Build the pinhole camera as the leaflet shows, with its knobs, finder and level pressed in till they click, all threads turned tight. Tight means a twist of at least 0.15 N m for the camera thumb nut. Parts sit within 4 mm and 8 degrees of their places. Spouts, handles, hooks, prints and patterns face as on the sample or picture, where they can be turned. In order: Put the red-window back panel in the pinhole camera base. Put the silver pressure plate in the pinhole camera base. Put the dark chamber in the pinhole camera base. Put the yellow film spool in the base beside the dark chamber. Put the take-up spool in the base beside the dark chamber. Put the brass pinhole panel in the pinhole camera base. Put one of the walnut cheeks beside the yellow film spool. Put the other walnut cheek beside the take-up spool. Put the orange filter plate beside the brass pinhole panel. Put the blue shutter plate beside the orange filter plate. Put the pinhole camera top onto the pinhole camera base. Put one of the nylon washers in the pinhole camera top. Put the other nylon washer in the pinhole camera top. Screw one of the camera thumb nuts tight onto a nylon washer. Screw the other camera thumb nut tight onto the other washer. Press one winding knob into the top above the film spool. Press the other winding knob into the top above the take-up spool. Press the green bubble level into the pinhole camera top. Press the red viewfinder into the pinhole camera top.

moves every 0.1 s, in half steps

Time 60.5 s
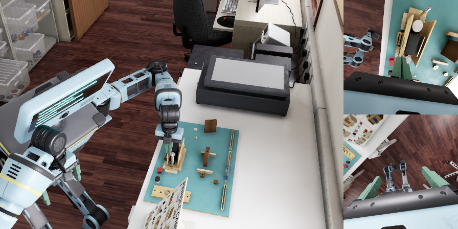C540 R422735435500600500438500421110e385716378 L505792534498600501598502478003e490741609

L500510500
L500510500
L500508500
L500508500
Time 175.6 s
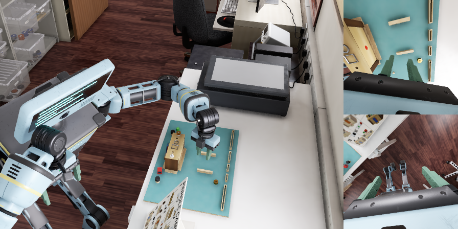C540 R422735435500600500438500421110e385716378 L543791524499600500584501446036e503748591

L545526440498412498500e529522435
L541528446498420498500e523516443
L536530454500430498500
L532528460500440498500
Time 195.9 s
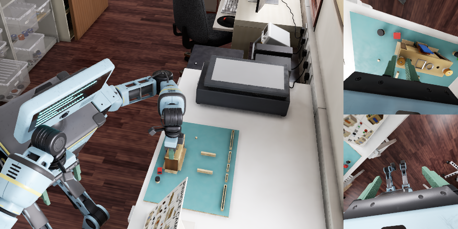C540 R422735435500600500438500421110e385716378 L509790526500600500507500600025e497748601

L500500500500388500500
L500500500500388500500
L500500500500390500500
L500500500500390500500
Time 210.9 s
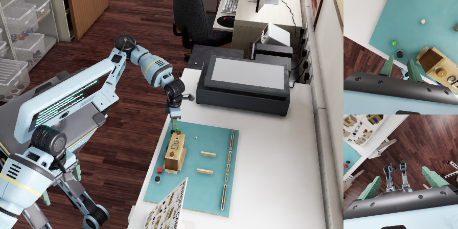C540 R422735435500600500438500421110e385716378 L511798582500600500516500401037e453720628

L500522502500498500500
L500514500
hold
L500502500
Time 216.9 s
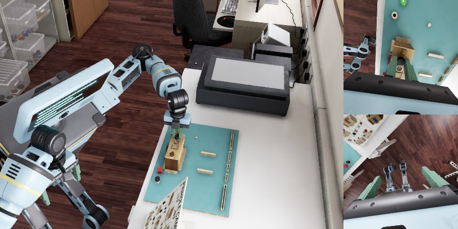C540 R422735435500600500438500421110e385716378 L514790554501600500597499478020e474728620

L500524500
L500524500
hold
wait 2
L500514500
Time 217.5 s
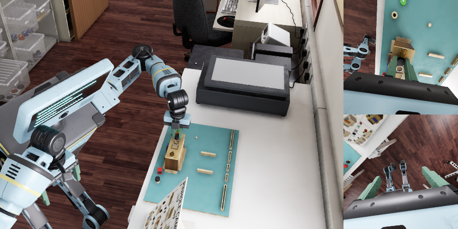C540 R421735435500600500438500421110e385716378 L514790554502600500597498478020e474728620

L500506500
L500502500
L500498500
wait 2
L500498500500500500510
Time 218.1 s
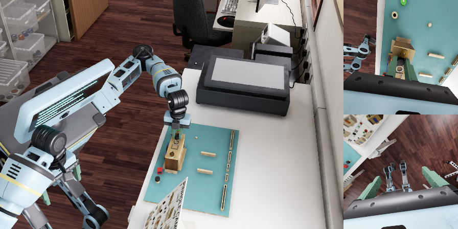C540 R422735435500600500438500421110e385716378 L514790554501600500597499478020e474728620

L500498500500500500508
hold
hold
L500492496
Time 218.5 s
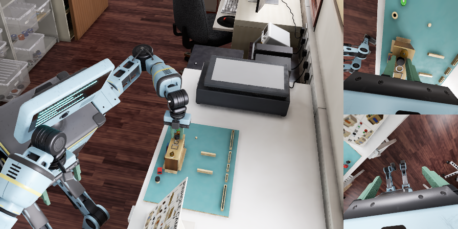C540 R422735435500600500438500421110e385716378 L514790554501600500597499478028e474728620

L497478490
L489470475
L480470457
L471474436502500502510
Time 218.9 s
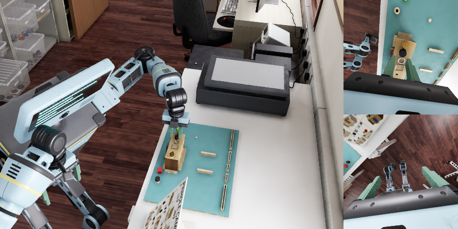C540 R422735435500600500438500421110e385716378 L512784549501600500597499478028e478730619

L464480422
L460488414500498500500
L459496410
L459506410e573572408
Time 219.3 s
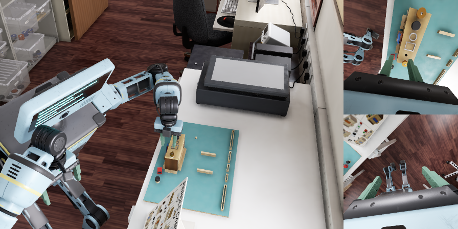C540 R422735435500600500438500421110e385716378 L503781531501600500598499479038e494746605

L460520414e561558407
L466532422e546538420
L471542436e531530436
L478548455
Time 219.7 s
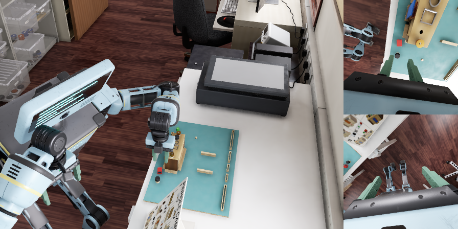C540 R422735435500600500438500421110e385716378 L496788514500600500598500479038e505755587

L484550469
L491546482
L495540490
L498530496
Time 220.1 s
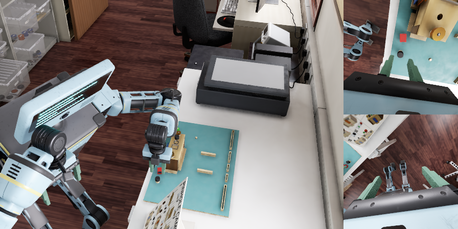C540 R422735435500600500438500421110e385716378 L494798509500600500598500479038e505761583

L500520498
L500512500500498500500
hold
hold
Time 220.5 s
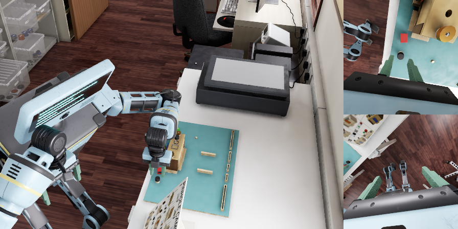C540 R422735435500600500438500421110e385716378 L494801509500600500598500480038e505762583

hold
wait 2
L500514500
L500526500
L500530500
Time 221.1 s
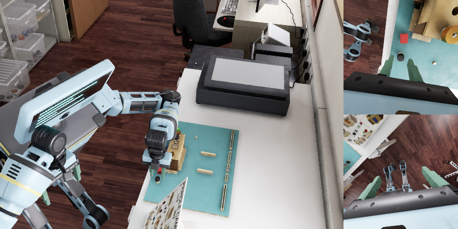C540 R422735435500600500438500421110e385716378 L494804509500600500598500480038e504763584

L500528500
L498522500
L500514500
L500508500
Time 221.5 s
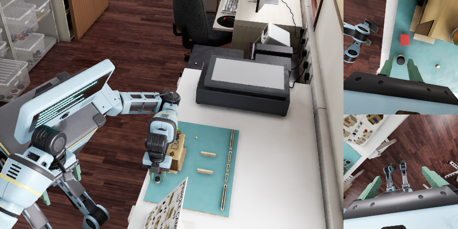C540 R422735435500600500438500421110e385716378 L494808509500600500598500480038e503765584

hold
hold
L500498500500500500462
hold
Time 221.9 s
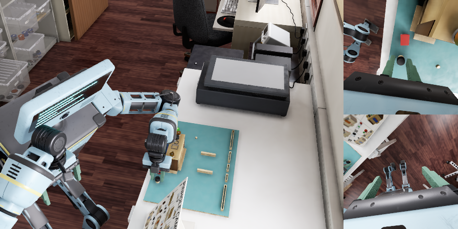C540 R422735435500600500438500421110e385716378 L493809509500600500598500480024e503765584

L500500500
hold
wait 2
L500486500
L502470500
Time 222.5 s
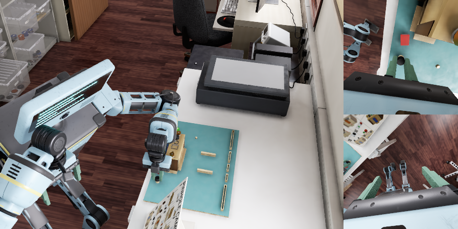C540 R422735435500600500438500421110e385716378 L493807509500600500598500480020e504765584

L502454502
L504442506
L511428517
L521422529
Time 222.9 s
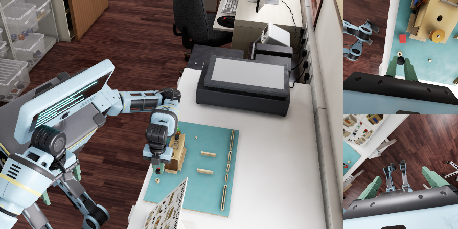C540 R422735435500600500438500421110e385716378 L495795511501600500598500480020e505760584

L530426546500502500500
L537438556
L543458562e469452562
L541476562
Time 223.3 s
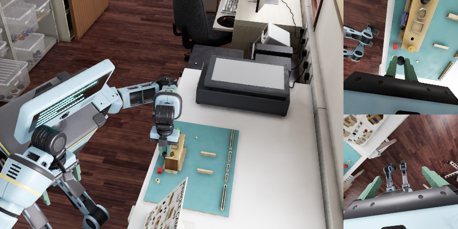C540 R422735435500600500438500421110e385716378 L502782522500600500598500479020e501750596

L535494554500502500500
L530508546
L523520529
L511526517
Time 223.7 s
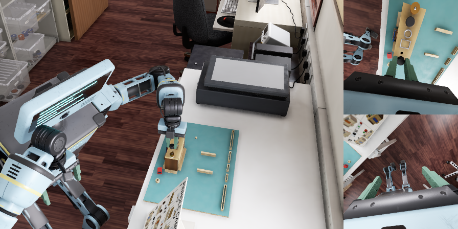C540 R422735435500600500438500421110e385716378 L509782532500600500597500478020e493744606

L504522506
L502514502
L500508500
hold
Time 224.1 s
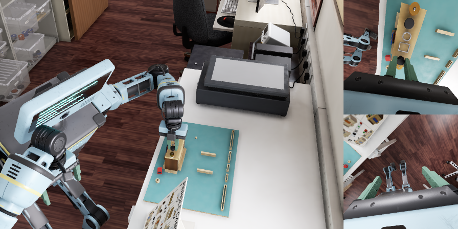C540 R422735435500600500438500421110e385716378 L509786533501600500597499478020e492744607

hold
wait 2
L500502500
hold
L500506500
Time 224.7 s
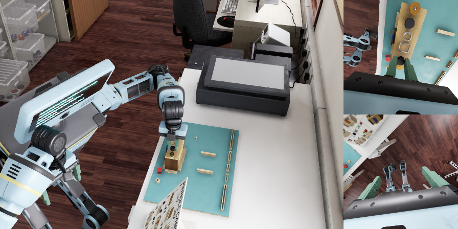C540 R422735435500600500438500421110e385716378 L509786533501600500597499478020e492744607

L500508500
L500510500
L500510500
L500510500
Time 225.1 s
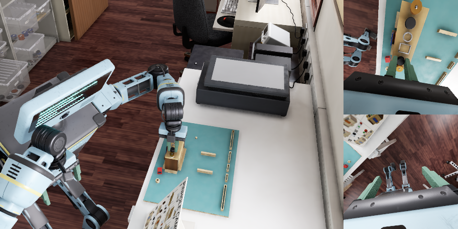C540 R422735435500600500438500421110e385716378 L509789533501600500597499478020e492744607

L500510500
L500508500
hold
hold
L500508500
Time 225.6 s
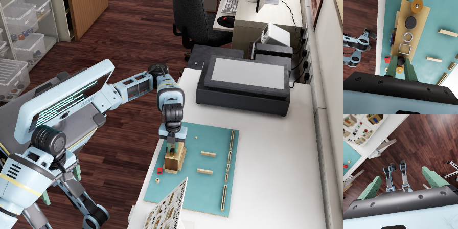C540 R422735435500600500438500421110e385716378 L509790533501600500597499478020e492744607

L500514500
L500520500
L500524500
L500526500
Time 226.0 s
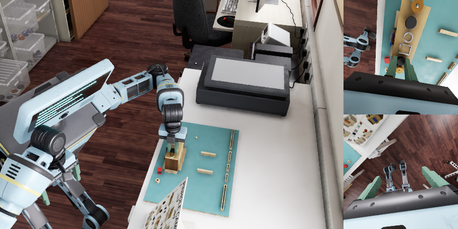C540 R422735435500600500438500421110e385716378 L509790533501600500597499478020e492744607

hold
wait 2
L500514500
L500506500
L500502500
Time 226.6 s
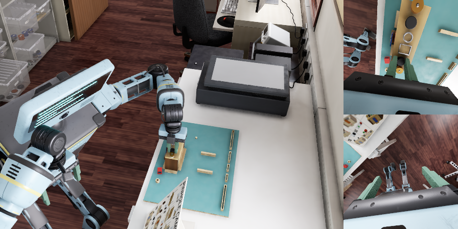C540 R422735435500600500438500421110e385716378 L509790533501600500597499478020e492744607

L500498500
hold
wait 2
L500498500500500500510
L500498500500500500508
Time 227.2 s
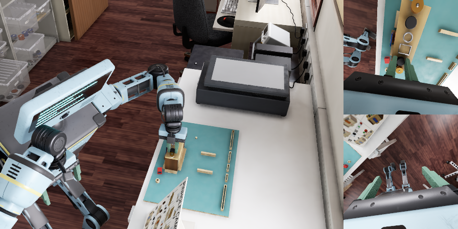C540 R422735435500600500438500421110e385716378 L509790533501600500597499478028e492744607

hold
hold
L500490500
L500474500
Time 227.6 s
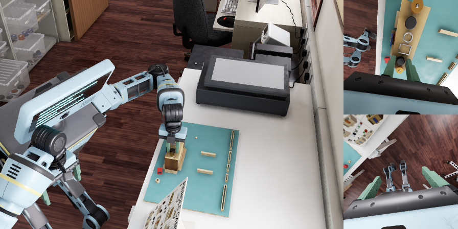C540 R422735435500600500438500421110e385716378 L509789533501600500597499478028e492744607

L503468512
L506472534
L507478558500500502504
L508486579
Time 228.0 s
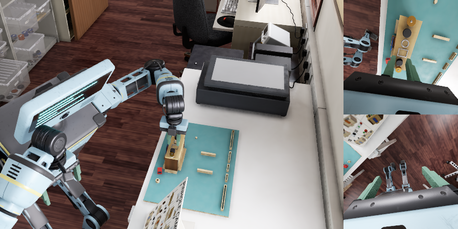C540 R422735435500600500438500421110e385716378 L510783540500600500597500478029e487739612

L511494591500498500500
L511502597e413440550
L511508599
L513512599
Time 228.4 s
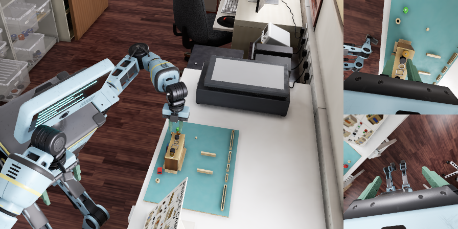C540 R422735435500600500438500421110e385716378 L513783560501600500598499478032e468725623

L511520597
L511528593
L510534583e457488512
L508538571
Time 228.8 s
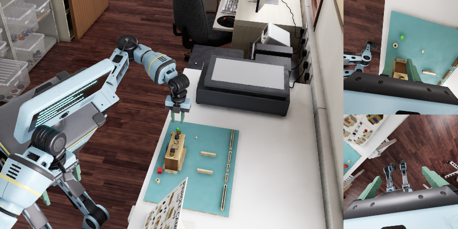C540 R422735435500600500438500421110e385716378 L515789580500600500598500478032e455719627

L507542554500498500500
L506546540
L503544524
L501538512
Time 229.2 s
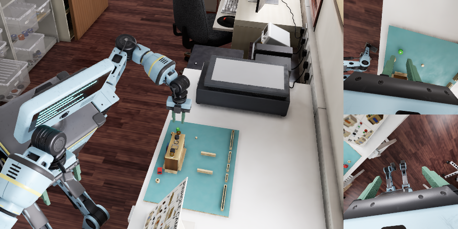C540 R422735435500600500438500421110e385716378 L516798590500600500598500479032e454719628

L500530504
L500520500
L500510500
L500504500
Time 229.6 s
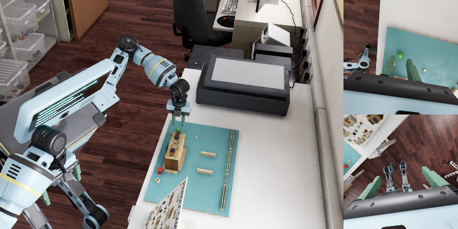C540 R422735435500600500438500421110e385716378 L516803590500600500598500479032e455720627

hold
hold
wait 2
L500512500
L500526500
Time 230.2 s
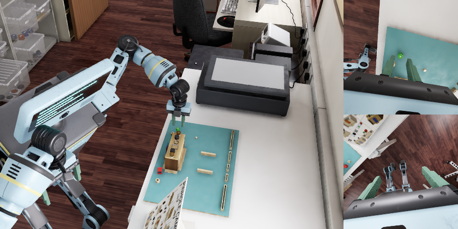C540 R422735435500600500438500421110e385716378 L516804590500600500598500479032e455720627

L500530500e508512500
L500526500
L500520500
L500514500
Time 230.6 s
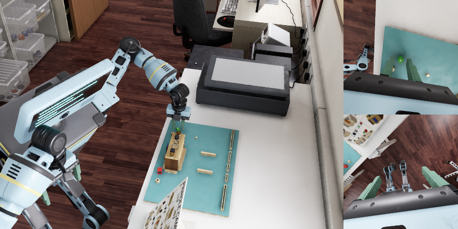C540 R422735435500600500438500421110e385716378 L516810590500600500598500479032e457722627

hold
hold
L500500500500500500468
hold
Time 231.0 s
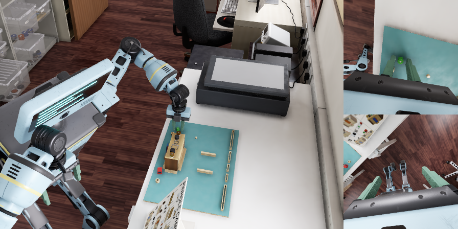C540 R422735435500600500438500421110e385716378 L516811590500600500598500479022e458722627

hold
hold
hold
hold
L500486500
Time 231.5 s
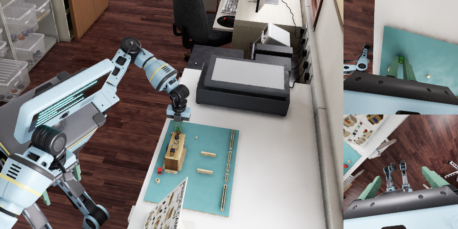C540 R422735435500600500438500421110e385716378 L516810590500600500598500479014e458722627

L500470500
L500454496
L501442486
L498430470e492496502
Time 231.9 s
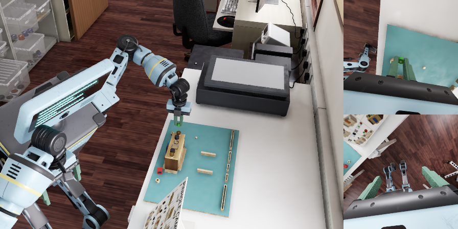C540 R422735435500600500438500421110e385716378 L516799588500600500598499479014e455720627

L496426454e502504500
L495432438
L494442422
L495456412500502500500
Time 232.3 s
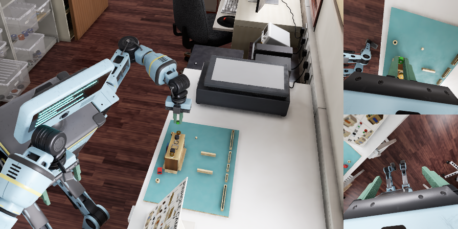C540 R422735435500600500438500421110e385716378 L515785573501600500598499479014e458721627

L495468408
L494482414
L494494422
L496502432
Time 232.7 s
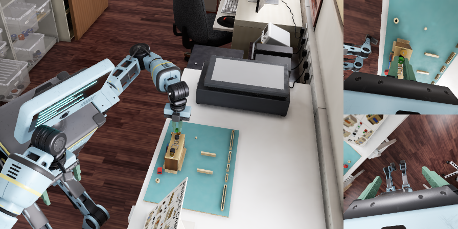C540 R422735435500600500438500421110e385716378 L514782555501600500598499478014e472727622

L497510444500502500500
L496518460
L497522474
L499518488
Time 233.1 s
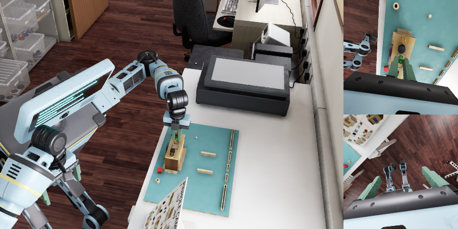C540 R422735435500600500438500421110e385716378 L513786547500600500597500478014e480733617

L500514496
hold
hold
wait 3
L500502500
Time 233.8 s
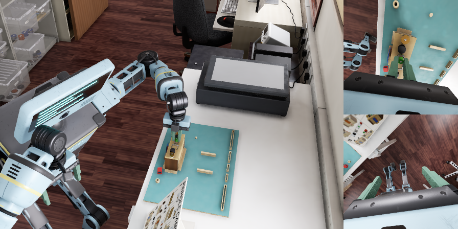C540 R422735435500600500438500421110e385716378 L513787547500600500597499478014e481733617

L500504500
L500506500
L500508500
L500510500
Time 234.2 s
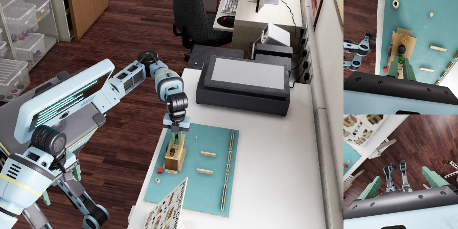C540 R422735435500600500438500421110e385716378 L513788547500600500597499478014e481733617

L500510500
L500508500
L500504500
hold
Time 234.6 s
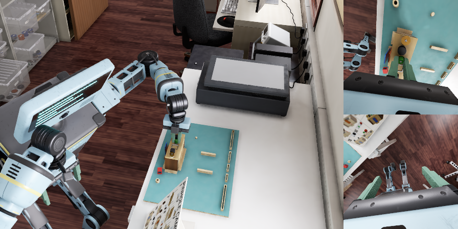C540 R422735435500600500438500421110e385716378 L513789547501600500597499478014e480733617

hold
L500508500
L500514500
L500520500
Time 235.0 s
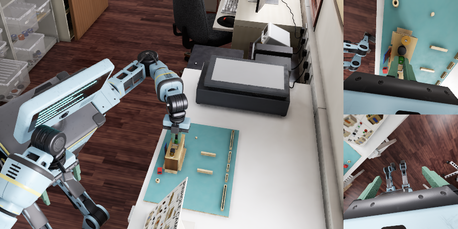C540 R422735435500600500438500421110e385716378 L513789547501600500597499478014e480733617

L500526500
hold
hold
hold
L500514500
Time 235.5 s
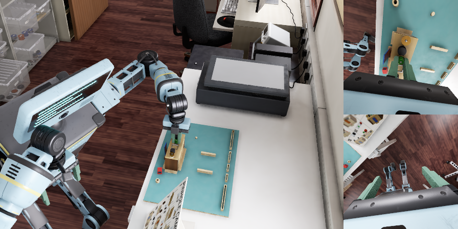C540 R422735435500600500438500421110e385716378 L513790547501600500597499478014e480733617

L500506500
L500502500
hold
L500500500
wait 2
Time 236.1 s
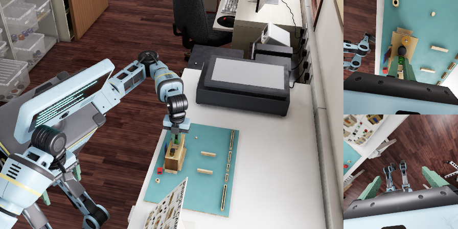C540 R422735435500600500438500421110e385716378 L513790547501600500597499478014e481733617

L500500500500500500510
L500500500500500500508
hold
hold
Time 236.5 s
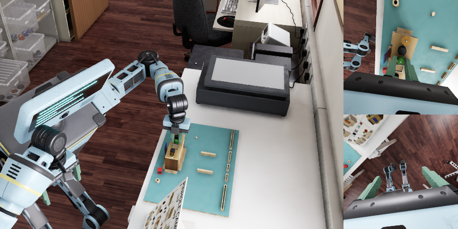C540 R422735435500600500438500421110e385716378 L513790547500600500597499478022e481733617

L500492500
L500476502500498500500
L500472502500496500478
L500484500
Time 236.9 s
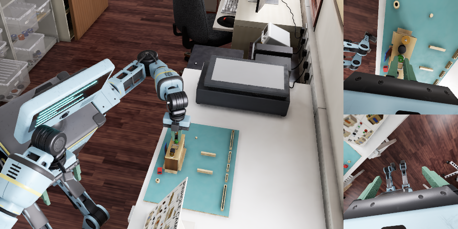C540 R422735435500600500438500421110e385716378 L513786547501600500598499479008e480733617

hold
hold
hold
hold
L500504500
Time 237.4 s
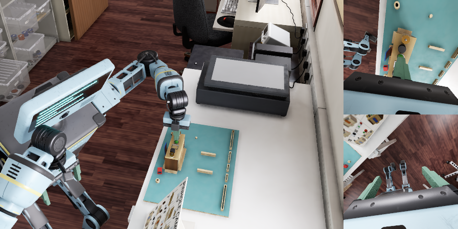C540 R422735435500600500438500421110e385716378 L513786547501600500598499479000e480733617

L500508500
L500510502
L500512502
L500510500
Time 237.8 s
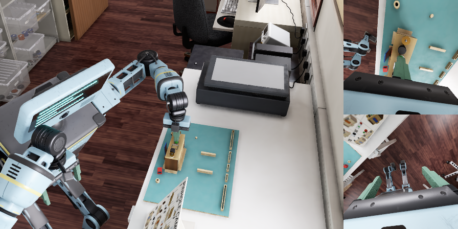C540 R422735435500600500438500421110e385716378 L513787547501600500598499479000e480733617

L500500500
hold
hold
hold
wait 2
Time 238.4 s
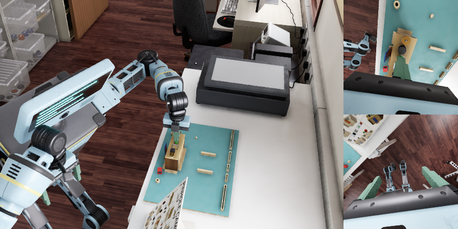C540 R422735435500600500438500421110e385716378 L513787547500600500598499479000e480733617

L500508498
L500516500
L500524500
L500530500
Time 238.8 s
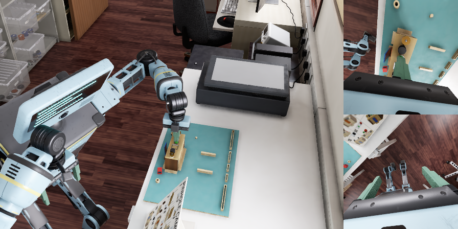C540 R421735435500600500438500421110e385716378 L513788547502600500598498479000e480732617

L500536500
L500540500
hold
L500538500
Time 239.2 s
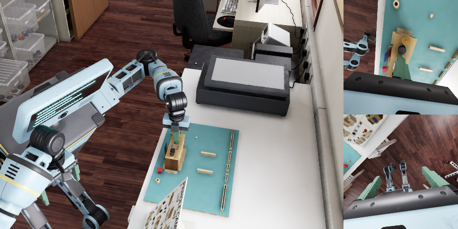C540 R421735434500600500438500421110e385716378 L513788547502600499598498479000e480732617

L500528500
L500514500
L500502498
L500492498
